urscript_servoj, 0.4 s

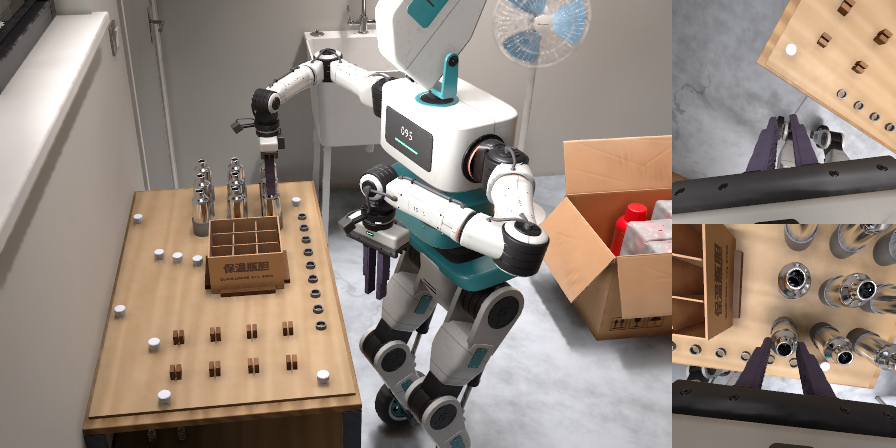R joints 83 89 -85 122 89 -88 53, 336 -403 143, 0 0 -100, -34 -94 0, 40. L joints 91 60 -80 125 96 -98 86, 363 239 206, 0 0 -100, 36 -93 0, 20. Torso joints 350. Base. Camera 1030 1347 1145, -39 -76 -51, -89 46 0
servoj([1.4452, 1.5536, -1.4884, 2.1338, 1.5501, -1.5386, 0.9276]) # right
rq_move(175) # right
servoj([1.5829, 1.0512, -1.4019, 2.1821, 1.6803, -1.7128, 1.5041]) # left
rq_move(216) # left
set_torso([0.350])
set_base([0.000, 0.000, 0.0000])

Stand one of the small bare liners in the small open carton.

servoj([1.4603, 1.5543, -1.4682, 2.1354, 1.5691, -1.5684, 0.9281]) # right
rq_move(207) # right
servoj([1.5827, 1.0521, -1.4018, 2.1827, 1.6803, -1.7126, 1.5038]) # left
set_base([0.000, 0.000, 0.0002])
